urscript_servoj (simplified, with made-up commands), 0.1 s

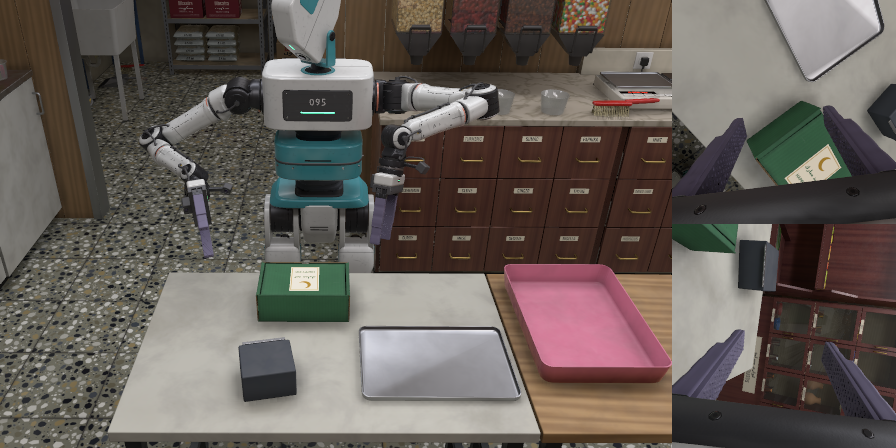R joints -5 62 -12 126 7 -27 146, 547 -278 203, 93 26 -25, 26 0 97, 90. L joints 107 46 -107 108 85 -66 -49, 529 170 203, 35 -14 -93, 86 -35 37, 90. Torso joints 391. Base. Camera 1966 43 1072, -87 1 -50, 0 100 1
right: servoj([-0.0911, 1.0760, -0.2173, 2.1976, 0.1222, -0.4794, 2.5470])
right: rq_move(75)
left: servoj([1.8706, 0.8050, -1.8607, 1.8826, 1.4919, -1.1460, -0.8472])
left: rq_move(76)
set_torso([0.391])
set_base([0.000, 0.000, 0.0000])

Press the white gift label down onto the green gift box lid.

halt
